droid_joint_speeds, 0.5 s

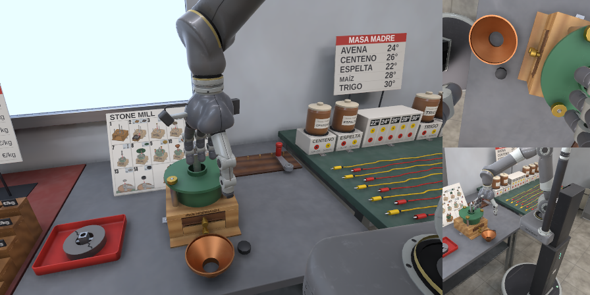R joints -35 8 6 119 -18 61 9, 390 276 249, 0 0 -100, 97 26 0, 132, tips 0 -79 176, 30 76 178, 0 76 178, -30 76 178. Torso joints 769. Base. Camera -80 323 533, 89 -13 -44, -16 -99 -3

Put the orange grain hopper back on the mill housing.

[-0.03, 0.25, 0.23, 0.29, 0.04, -0.61, -0.85, 0.13, 0.000, 0.000, 0.000, 0.000, 0.000, 0.000, 0.000, 0.000, 0.000, 0.000, 0.000, 0.000, 0.000, 0.000, 0.000, 0.000]
